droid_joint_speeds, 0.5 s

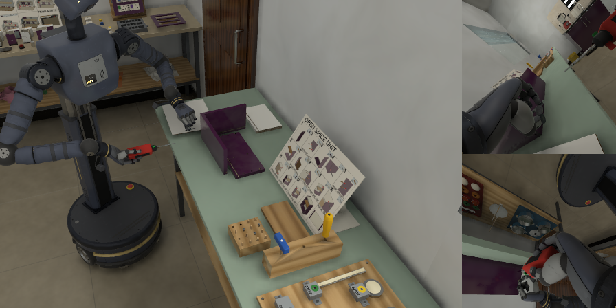R joints 17 49 -56 121 -118 35 -5, 398 -30 914, 49 87 0, -26 14 -95, 27, tips 15 26 124, 23 62 124, 1 74 126, -12 71 120, -28 66 109. L joints -20 49 -13 128 -1 -28 32, 452 237 920, 54 -5 -84, -76 39 -51, 0, tips 17 -37 106, 19 -54 108, 7 -44 67, -10 -41 60, -22 -40 54. Torso joints 764. Base. Camera 1642 -879 2086, -50 60 -63, 76 65 1

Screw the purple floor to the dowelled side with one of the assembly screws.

[-0.12, -0.25, 0.01, 0.14, -0.48, 0.22, 0.34, 0.87, -0.002, 0.000, 0.000, 0.000, 0.000, 0.000, 0.000, 0.000, 0.000, 0.000, 0.000, 0.000, 0.000, 0.002, 0.000, -0.21, -0.42, 0.28, -0.22, -0.27, 0.76, -0.01, 1.00, 0.000, 0.000, 0.000, 0.000, 0.000, 0.000, 0.000, 0.000, 0.000, 0.000, 0.000, 0.000, 0.000, 0.000, 0.000, 0.000, 0.000, 0.000, 0.000]
